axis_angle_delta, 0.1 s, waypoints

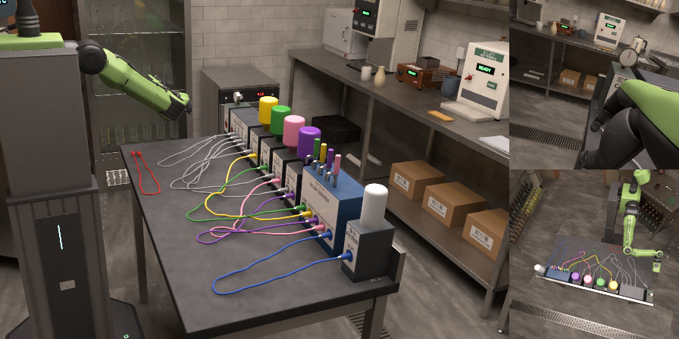R 432 -584 122, 29 -27 -92, -21 -95 22, 17, tips 15 24 125, 16 69 126, 6 43 74, -10 40 66. Base. Camera -1624 1 845, 82 -38 -42, -40 -92 4

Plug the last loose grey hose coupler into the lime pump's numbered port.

position: -2.2 -2.0 0.0; rotation: -0.17 -0.47 -0.87 9.3; gripper: 1.7; thumb: 0.0 0.0 0.0; index: 0.0 0.0 0.0; middle: 0.0 0.0 0.0; ring: 0.0 0.0 0.0
